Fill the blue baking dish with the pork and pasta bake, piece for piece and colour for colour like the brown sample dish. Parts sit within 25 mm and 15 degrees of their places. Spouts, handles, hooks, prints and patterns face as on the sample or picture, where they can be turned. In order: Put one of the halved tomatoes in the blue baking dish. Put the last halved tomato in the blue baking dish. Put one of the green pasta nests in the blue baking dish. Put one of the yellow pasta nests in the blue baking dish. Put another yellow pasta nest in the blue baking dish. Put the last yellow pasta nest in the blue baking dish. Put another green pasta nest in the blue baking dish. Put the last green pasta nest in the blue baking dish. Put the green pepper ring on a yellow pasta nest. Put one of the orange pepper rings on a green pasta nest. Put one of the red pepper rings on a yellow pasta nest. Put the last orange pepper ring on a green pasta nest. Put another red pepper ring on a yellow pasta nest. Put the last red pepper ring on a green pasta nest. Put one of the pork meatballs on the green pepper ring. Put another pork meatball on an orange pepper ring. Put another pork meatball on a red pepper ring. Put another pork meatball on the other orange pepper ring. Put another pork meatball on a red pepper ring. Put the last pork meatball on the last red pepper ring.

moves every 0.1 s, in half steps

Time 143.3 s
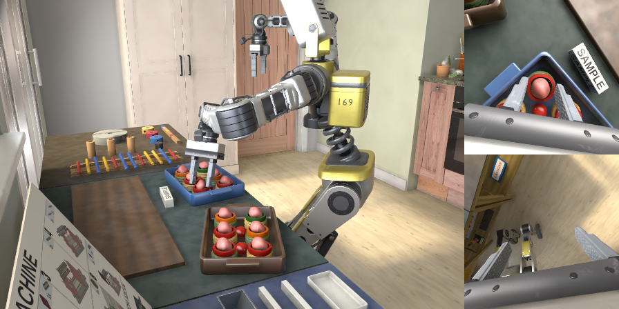C518 R529551690500600500539500592110e600498700 L474613533484594469411500546047e502552480

hold
hold
L500472500
L499442502
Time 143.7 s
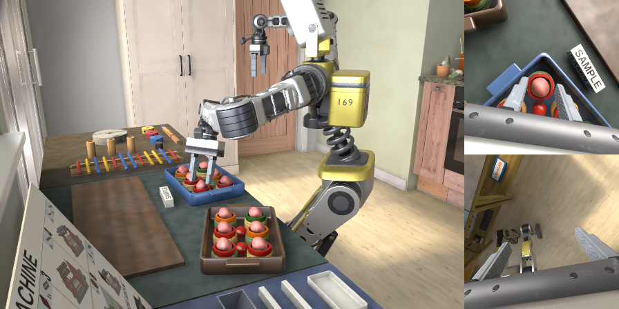C518 R529551690500600500539500592110e600498700 L474611532484594469411500546047e502551480

L501420504
L502410507
L506408514
Re500500500 L511414526e470480523
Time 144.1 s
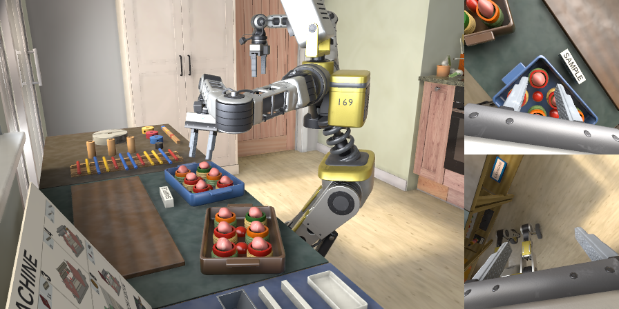C518 R529551690500600500539500592110e600498700 L475590535484594470411500546047e500548481

Re500500500 L516436544500500500500e458468537
Re500500500 L520458558e449458552
L522478565e449458560
L523492563e455460560
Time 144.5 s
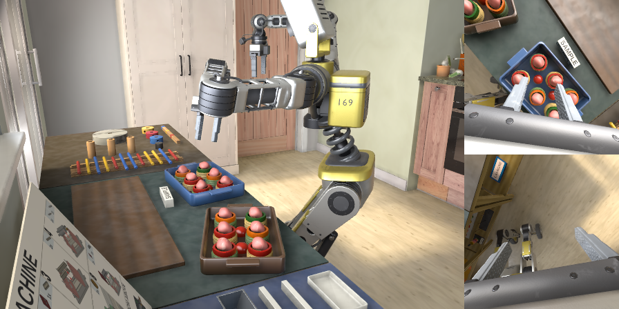C518 R529551690500600500539500592110e600498700 L479582547484594469411500546047e490540491

L516498544e470474543
L507500519
hold
hold
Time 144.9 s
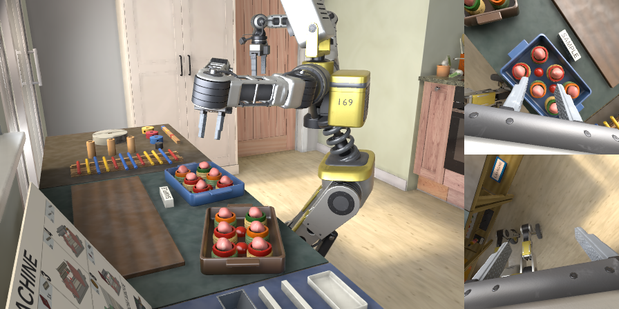C518 R529551690500600500539500592110e600498700 L481582551484594470411500546047e486537496

hold
hold
hold
hold
